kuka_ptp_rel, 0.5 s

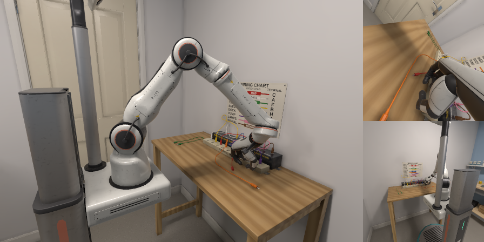R joints 26 30 105 -110 -69 44, 605 -100 37, 34 0 -94, 2 100 1, 11, tips 24 43 154, 26 90 157, 9 62 100, -14 58 90, -31 56 81. Torso joints 556. Base. Camera -81 -642 472, 48 84 -24, 87 -50 1

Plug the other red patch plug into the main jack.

PTP_REL {A1 -3.54, A2 1.65, A3 -5.33, A4 -7.99, A5 -4.43, A6 7.54}
GRIP(10.0)
SET_thumb({thumb_x -0.1, thumb_y 1.1, thumb_z 0.3})
SET_index({index_x -1.1, index_y -1.2, index_z -0.3})
SET_middle({middle_x 0.1, middle_y -0.2, middle_z 2.7})
SET_ring({ring_x -0.5, ring_y -0.6, ring_z 3.3})
SET_little({little_x 0.7, little_y -0.2, little_z 2.3})
